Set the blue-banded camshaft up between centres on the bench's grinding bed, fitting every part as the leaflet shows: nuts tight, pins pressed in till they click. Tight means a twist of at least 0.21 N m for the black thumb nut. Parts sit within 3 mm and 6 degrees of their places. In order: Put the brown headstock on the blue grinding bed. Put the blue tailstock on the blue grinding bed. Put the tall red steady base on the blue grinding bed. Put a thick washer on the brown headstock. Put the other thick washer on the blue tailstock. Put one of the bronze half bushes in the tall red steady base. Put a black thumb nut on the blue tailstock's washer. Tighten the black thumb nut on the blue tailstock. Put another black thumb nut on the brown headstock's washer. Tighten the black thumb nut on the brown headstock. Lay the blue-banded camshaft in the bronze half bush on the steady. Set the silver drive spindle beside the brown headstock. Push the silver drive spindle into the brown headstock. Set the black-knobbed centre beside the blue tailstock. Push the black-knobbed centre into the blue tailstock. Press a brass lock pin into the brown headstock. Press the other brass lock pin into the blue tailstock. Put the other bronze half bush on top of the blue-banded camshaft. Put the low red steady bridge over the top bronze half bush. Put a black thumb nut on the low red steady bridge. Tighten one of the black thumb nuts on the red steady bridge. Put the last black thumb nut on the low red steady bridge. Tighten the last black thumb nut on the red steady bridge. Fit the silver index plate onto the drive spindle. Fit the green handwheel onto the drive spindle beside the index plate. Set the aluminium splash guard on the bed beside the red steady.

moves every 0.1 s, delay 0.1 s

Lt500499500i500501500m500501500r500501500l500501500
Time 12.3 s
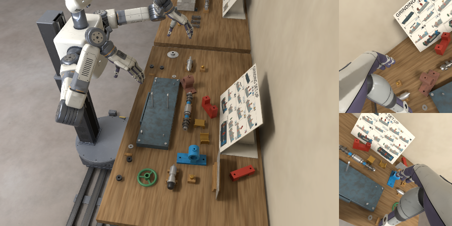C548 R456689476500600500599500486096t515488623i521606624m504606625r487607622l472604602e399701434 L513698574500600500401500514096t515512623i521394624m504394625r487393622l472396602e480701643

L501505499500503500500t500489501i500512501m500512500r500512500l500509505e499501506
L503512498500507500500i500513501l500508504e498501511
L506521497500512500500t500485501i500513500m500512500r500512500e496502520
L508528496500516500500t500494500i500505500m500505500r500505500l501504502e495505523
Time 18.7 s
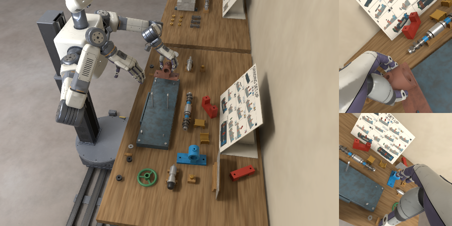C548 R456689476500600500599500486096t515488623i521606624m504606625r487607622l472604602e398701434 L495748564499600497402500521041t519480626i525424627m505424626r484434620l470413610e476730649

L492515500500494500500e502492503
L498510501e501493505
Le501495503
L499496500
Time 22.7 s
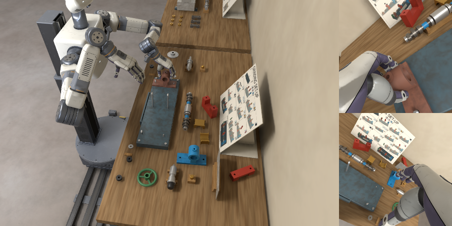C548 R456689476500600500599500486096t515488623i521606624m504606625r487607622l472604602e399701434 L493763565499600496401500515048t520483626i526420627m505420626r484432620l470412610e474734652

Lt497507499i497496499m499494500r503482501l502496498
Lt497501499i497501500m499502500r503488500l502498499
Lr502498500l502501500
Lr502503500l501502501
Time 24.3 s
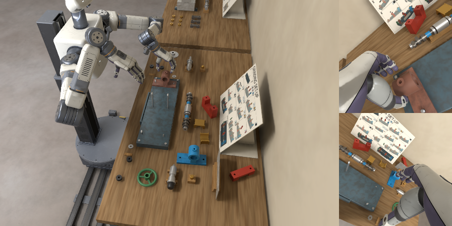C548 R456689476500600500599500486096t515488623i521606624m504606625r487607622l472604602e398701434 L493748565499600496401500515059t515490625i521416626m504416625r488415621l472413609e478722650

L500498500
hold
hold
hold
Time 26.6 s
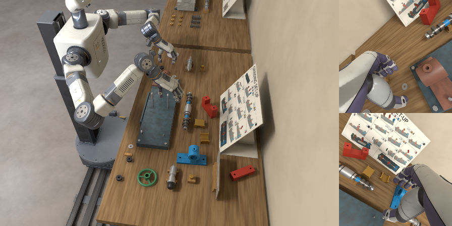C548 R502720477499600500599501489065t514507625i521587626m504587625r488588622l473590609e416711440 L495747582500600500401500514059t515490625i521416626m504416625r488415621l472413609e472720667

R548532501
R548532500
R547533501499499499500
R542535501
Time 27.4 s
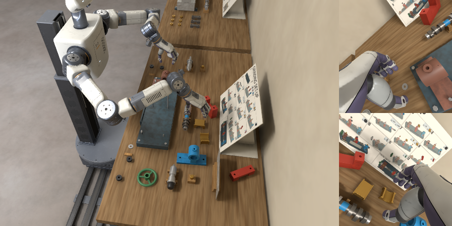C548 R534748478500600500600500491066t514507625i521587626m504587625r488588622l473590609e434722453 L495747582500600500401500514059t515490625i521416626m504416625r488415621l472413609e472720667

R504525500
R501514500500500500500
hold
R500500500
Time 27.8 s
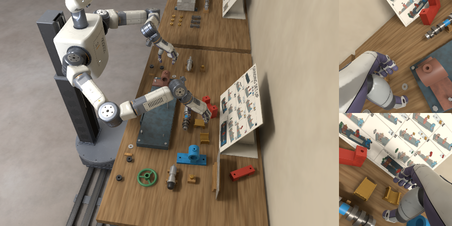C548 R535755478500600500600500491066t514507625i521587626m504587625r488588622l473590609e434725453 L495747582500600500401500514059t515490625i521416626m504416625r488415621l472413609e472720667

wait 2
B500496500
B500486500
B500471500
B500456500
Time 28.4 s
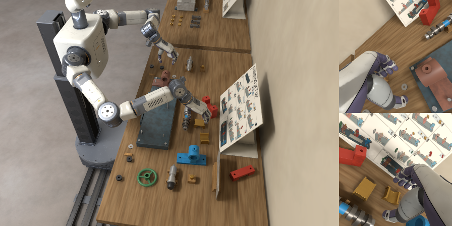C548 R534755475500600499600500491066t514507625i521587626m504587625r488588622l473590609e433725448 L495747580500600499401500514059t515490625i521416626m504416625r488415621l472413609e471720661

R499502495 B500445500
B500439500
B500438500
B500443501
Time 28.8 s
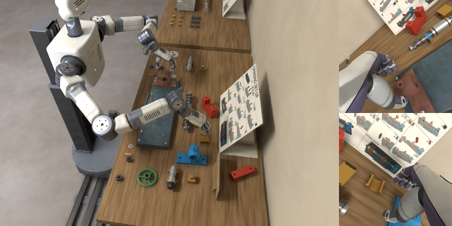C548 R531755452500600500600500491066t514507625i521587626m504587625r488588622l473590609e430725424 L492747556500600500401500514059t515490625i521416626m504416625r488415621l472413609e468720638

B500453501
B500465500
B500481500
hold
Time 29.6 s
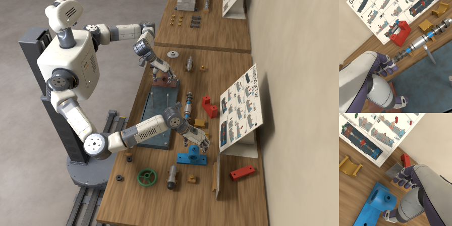C548 R529755435500600499600500491066t514507625i521587626m504587625r488588622l473590609e428725410 L489747539500600500401500514059t515490625i521416626m504416625r488415621l472413609e465720623

hold
hold
hold
hold
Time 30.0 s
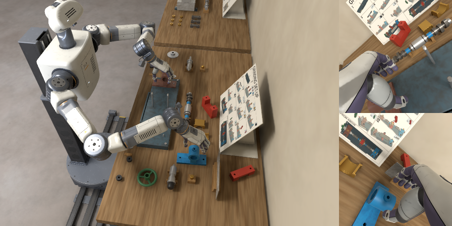C548 R529755434500600500600500491066t514507625i521587626m504587625r488588622l473590609e428725409 L489747538500600500401500514059t515490625i521416626m504416625r488415621l472413609e465720623

hold
R499510499
R499521500
R499531500
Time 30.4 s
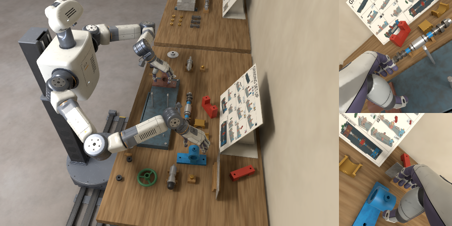C548 R528757434500600500600500491066t514507625i521587626m504587625r488588622l473590609e427726409 L489747538500600500401500514059t515490625i521416626m504416625r488415621l472413609e465720623

R500531500
R500529499
R500523500
R500514500
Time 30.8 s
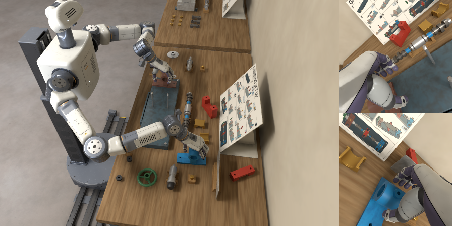C548 R528769433500600500600500491066t514507625i521587626m504587625r488588622l473590609e426730410 L489747538500600500401500514059t515490625i521416626m504416625r488415621l472413609e465720623

hold
hold
hold
Rt502513500i500485500m500488500r500486500
Rt504527500i502492502m499492503r497489502
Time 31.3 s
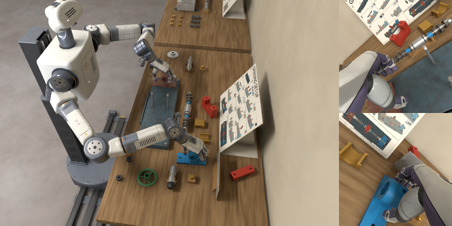C548 R528771434500600500600500491065t514507625i521587626m504587625r488588622l473590609e426731410 L489747538500600500401500514059t515490625i521416626m504416625r488415621l472413609e465720623

Rt504533497i502483499m500484497r498484498
Rt505536490i501483497m500484495r499484496
Rt504537488i500483497m501484495r500484496
Rt504536489i500483497m500484495r501484496
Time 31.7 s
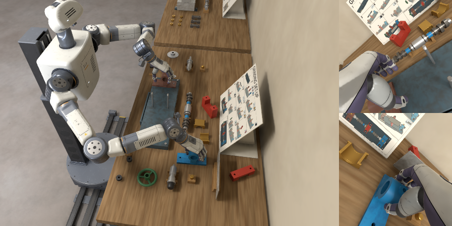C548 R528772433499600500600501491040t517521626i524576626m504576625r484575621l471590609e426731410 L489747538500600500401500514059t515490625i521416626m504416625r488415621l472413609e465720623

Rm500484495r502485496
Rr503485494
Rr504486494
Rt502536489r505486494
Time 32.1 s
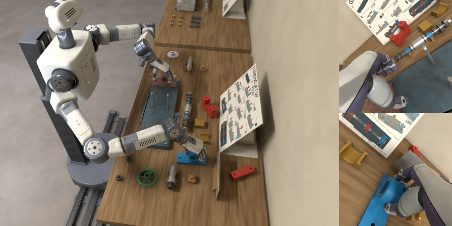C548 R528772433499600500600500491040t518521626i525576626m504576626r485561618l471589609e425731410 L489747538500600500401500514059t515490625i521416626m504416625r488415621l472413609e465720623

hold
Rr502487492
Rr501487492
R500492502r501489494
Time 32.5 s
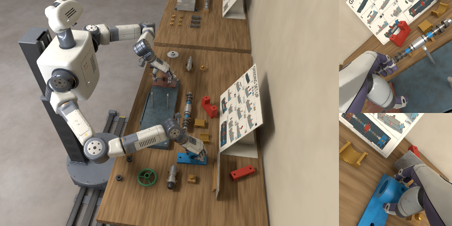C548 R528772433500600500600500491040t520520626i526575626m504576625r488556615l472590609e426731410 L489747538500600500401500514059t515490625i521416626m504416625r488415621l472413609e465720623

R500482502r501496498
R495468505500500499500
R487454509t500536489
R475453517
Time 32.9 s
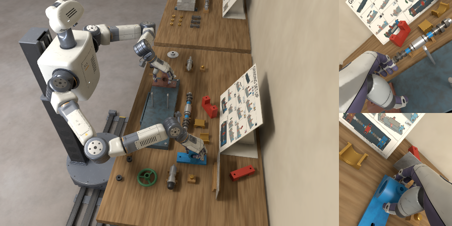C548 R528767434499600500600501491040t520521626i526576627m503576626r488549611l472590609e425728408 L490748538499600500401499514059t515490625i521416626m504416625r488415621l472413609e465720623

R463460524501501500500
R456473529
R454481530501501500500
R452487531501501500500
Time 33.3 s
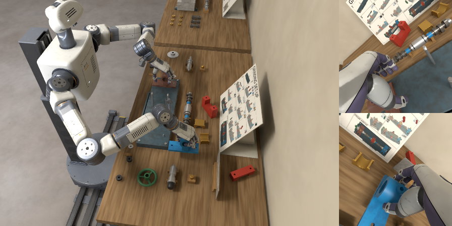C548 R514755443500600501600500490040t520521626i526576627m503576625r488550611l472590609e418725403 L490747538500600500401500514059t515490625i521416626m504416625r488415621l472413609e465720623

R451487531
R451486531502501501500
R452487531
R455488529501501501500
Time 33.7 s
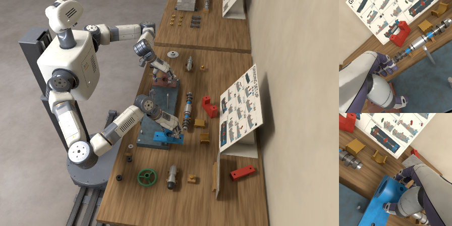C548 R495752455500600502599500489040t520521626i526576627m503576625r488550611l472590609e412724399 L489747538500600500401500514059t515490625i521416626m504416625r488415621l472413609e465720623

R457490528501501500500
R467495522
R480504513
R492508505
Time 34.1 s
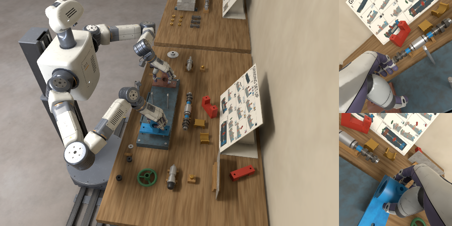C548 R480750465501600503599500488040t520521626i526576627m503576625r488549611l472590609e411725398 L489747538500600500401500514059t515490625i521416626m504416625r488415621l472413609e465720623

hold
R499498501
hold
hold
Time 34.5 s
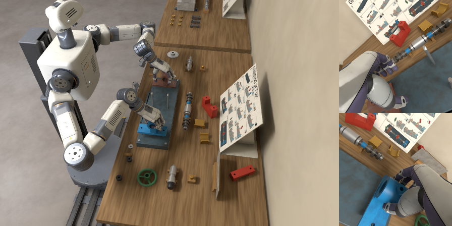C548 R479754465500600503599500488040t520521626i526576627m503576625r488549611l472590609e410725398 L490747538500600500401500514059t515490625i521416626m504416625r488415621l472413609e465720623

hold
hold
hold
R499494501
hold
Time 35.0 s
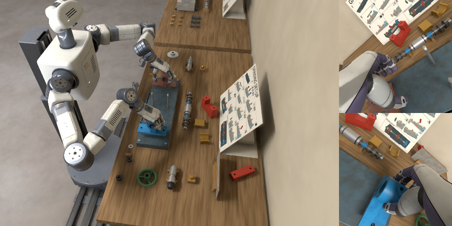C548 R479754465500600503599500488040t520521626i526576627m503576625r488549611l472590609e410725398 L489747538500600500401500514059t515490625i521416626m504416625r488415621l472413609e465720623

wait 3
R499496500501500500500
R499497500502500500500
R498497499
R498497499502500500500
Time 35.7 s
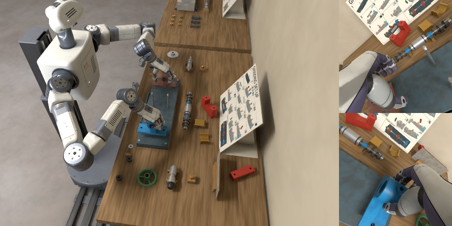C548 R479754465500600505599501488040t520521626i526576627m503576625r488549611l472590609e409726398 L489747538500600500401500514059t515490625i521416626m504416625r488415621l472413609e465720623

R498497499502500500500
R499497499502500500500
R499497498502501500500
R499497499
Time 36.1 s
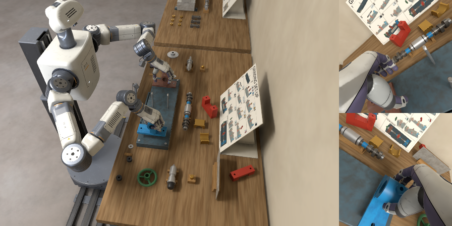C548 R479755465500600507599501488040t520521626i526576627m503576625r488549611l472590609e408726397 L489747538500600500401500514059t515490625i521416626m504416625r488415621l472413609e465720623

R498499500501500499500
R498500500
R498501500
R499500500
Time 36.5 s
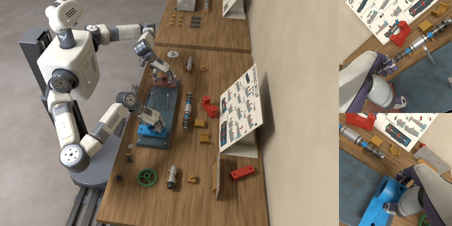C548 R479757464500600508599501488040t520521626i526576627m503576625r488549611l472590609e406726397 L489747538500600500401500514059t515490625i521416626m504416625r488415621l472413609e465720623

R499500501
R499501501
R499501500
R499500500
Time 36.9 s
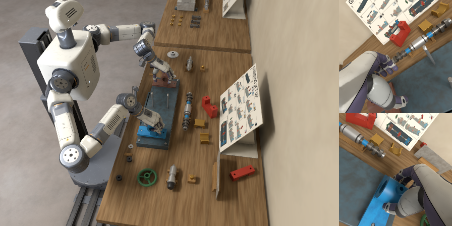C548 R479759465501600508599500488040t520521626i526576627m503576625r488549611l472590609e406727397 L489747538500600500401500514059t515490625i521416626m504416625r488415621l472413609e465720623

R499501500
R499502501
R498504501
R498505501
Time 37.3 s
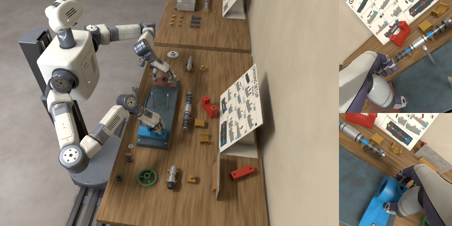C548 R479760464501600508599500488040t520521626i526577627m503576625r488549611l472590609e405728397 L489747538500600500401500514059t515490625i521416626m504416625r488415621l472413609e465720623

R499503500
R499499500
hold
R499497501
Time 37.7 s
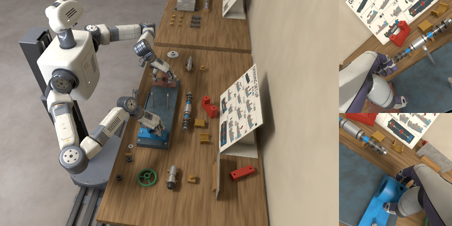C548 R479763464501600508599500488040t520521626i526577627m503576625r488549611l472590609e405728397 L489747538500600500401500514059t515490625i521416626m504416625r488415621l472413609e465720623

hold
hold
R499501501t500527493i498487498m500488496
Rt500509499i499496500m500496499r500499500
Rt500499500i500501500m500501500r500501500l500501500
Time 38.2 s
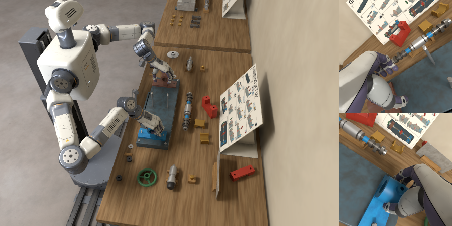C548 R479763464502600508599499488041t520521626i526577627m503577625r488549611l472590609e404729397 L489747538500600500401500514059t515490625i521416626m504416625r488415621l472413609e465720623

Rt500497500i500503500m500503500r500503501l500503499
Rt500495499i501505499m500505500r500505501l500504499
Rt497486498i499511498m500514500r498525506l500511495
Rt496489498i497506499m501510500r498532509l500508497
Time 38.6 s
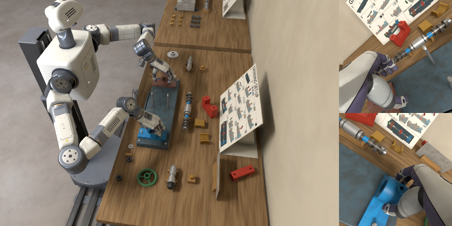C548 R478763464501600508599500487054t519514625i526583626m503583626r488556613l472593608e404728397 L489747538500600500401500514059t515490625i521416626m504416625r488415621l472413609e465720623

Rt496494499i496502499m501503500r499529507l501503499
Rt498501500i497497500m501495500r501527503l501498501
R500501500500500501500t499502500r502514501l501494502
R500499500r501500501l500493503
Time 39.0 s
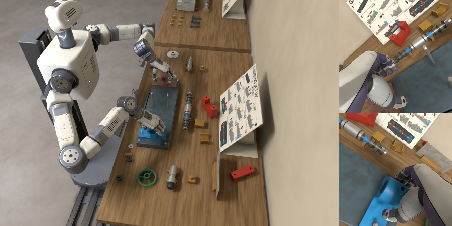C548 R479763465501600508599500487061t516509625i522584625m504585626r487593621l472595607e405729397 L489747538500600500401500514059t515490625i521416626m504416625r488415621l472413609e465720623

R500490499t499501500i499499500r500492501l500492502
R500480500l500496501
R499471500r500496500
R499468501l500499500
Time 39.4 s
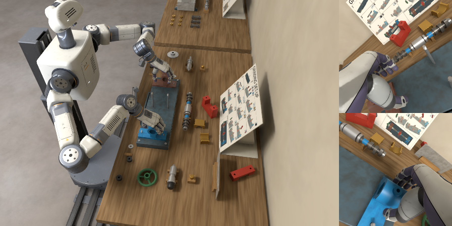C548 R478757465500600508599501487059t515510625i521584625m504584626r488585622l472588609e406726397 L489747538500600500401500514059t515490625i521416626m504416625r488415621l472413609e465720623

R500470500l500498500
R500477500
R500487500
hold
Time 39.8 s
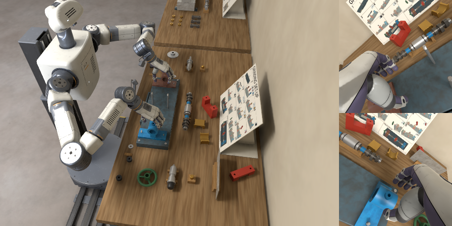C548 R478747465501600508599501487059t515510625i521584625m504584626r488584621l472586609e409723397 L489747538500600500401500514059t515490625i521416626m504416625r488415621l472413609e465720623

hold
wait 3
R501501499
hold
hold
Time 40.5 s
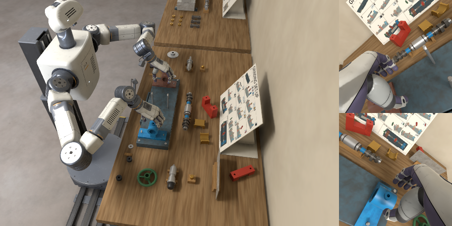C548 R479747464500600508599501487059t515510625i521584625m504584626r488584621l472586609e409723397 L489747538500600500401500514059t515490625i521416626m504416625r488415621l472413609e465720623

hold
L511501496500497500500m500499500
L523503492500495500500
L537505487500491500500
L545507484500490500500
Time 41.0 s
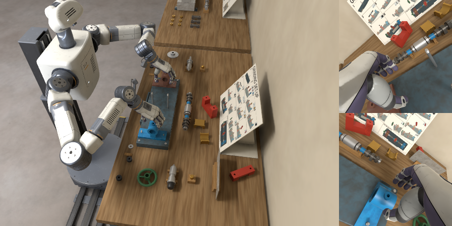C548 R478747465500600508599501487059t515510625i521584625m504584626r488584621l472586609e409723397 L495748536500600500400500510059t515490625i521416626m504415625r488415621l472413609e467720618

L551507482500488500500
L553507481500487499500e512497466
L554507481500487499500e511496464
L554507481500487499500e510495461
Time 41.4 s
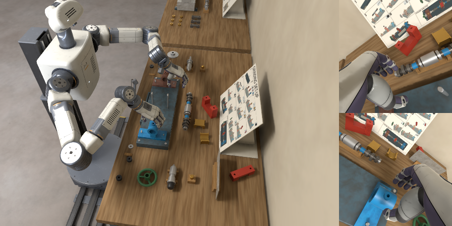C548 R479747464500600508599501487059t515510625i521584625m504584626r488584621l472586609e409723397 L514751529499600500400499493060t515490625i521416626m504415625r488415621l472413609e472720606

L555507481500487499500e509495456
L555507481500487499500e507494453
L554507481500487499500e504494449
L553507481500488499500e501490445
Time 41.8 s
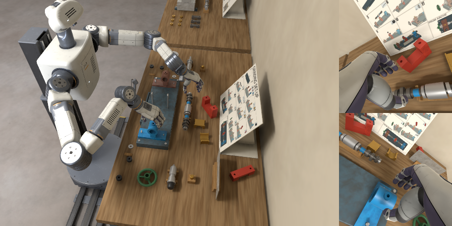C548 R479747464500600508599501487059t515510625i521584625m504584626r488584621l472586609e409723397 L536754522499600500403499476060t515490625i521416626m504415625r488415621l472413609e475718587

L547507483500489498500
L541508485500490498500
L530511489500493498500e492491454
L517515494500496499500e493495471
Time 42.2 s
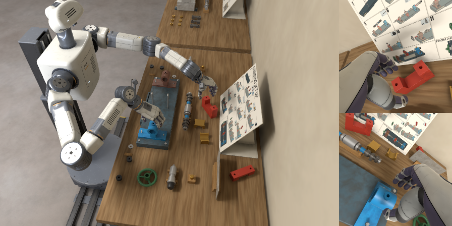C548 R479747464500600508599501487059t515510625i521584625m504584626r488584621l472586609e409723397 L552756516499600500407499464060t515490625i521416626m504415625r488415621l472413609e474714570

L507514498
L502509500
hold
hold
